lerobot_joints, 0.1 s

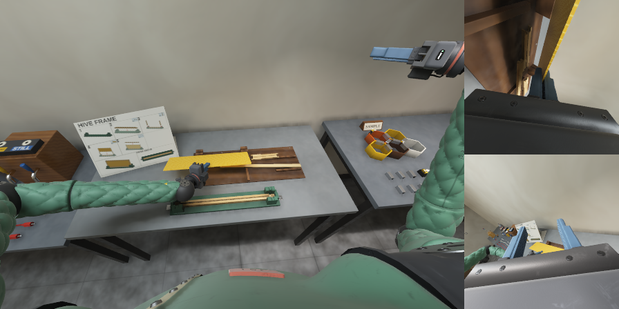R joints 11 40 39 135 -88 78 11, 556 -456 627, 76 63 -17, 54 -76 -36, 57. L joints 58 43 -105 117 -28 -50 19, 665 29 98, 80 -47 -37, 41 -2 91, 2. Torso joints 880. Head -9 50. Camera 137 -14 808, 63 -10 -77, -15 -99 0
{"right_j1.pos": 10.6, "right_j2.pos": 40.1, "right_j3.pos": 39.2, "right_j4.pos": 134.7, "right_j5.pos": -88.3, "right_j6.pos": 77.8, "right_j7.pos": 11.2, "right_grip.pos": 51, "left_j1.pos": 57.5, "left_j2.pos": 43.1, "left_j3.pos": -105.2, "left_j4.pos": 116.9, "left_j5.pos": -28.1, "left_j6.pos": -50.2, "left_j7.pos": 19.0, "left_grip.pos": 2, "t1.pos": 879.8, "pan.pos": -8.7, "tilt.pos": 50.0}

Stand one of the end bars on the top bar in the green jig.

{"right_j1.pos": 9.9, "right_j2.pos": 40.0, "right_j3.pos": 38.7, "right_j4.pos": 134.8, "right_j5.pos": -89.0, "right_j6.pos": 77.9, "right_j7.pos": 12.8, "right_grip.pos": 51, "left_j1.pos": 60.2, "left_j2.pos": 46.4, "left_j3.pos": -105.3, "left_j4.pos": 120.6, "left_j5.pos": -22.3, "left_j6.pos": -49.7, "left_j7.pos": 17.9, "left_grip.pos": 0, "t1.pos": 879.5, "pan.pos": -8.8, "tilt.pos": 50.0}
